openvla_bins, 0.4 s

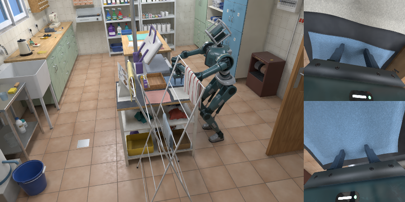R 268 -295 2586, 5 85 53, -99 10 -8, 60. L 292 -197 2421, 3 85 53, -99 10 -9, 59. Base. Camera 1134, -4 -85 -52

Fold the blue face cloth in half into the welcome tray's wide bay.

128 128 128 128 128 128 139 128 131 130 128 128 128 138 128 128 128
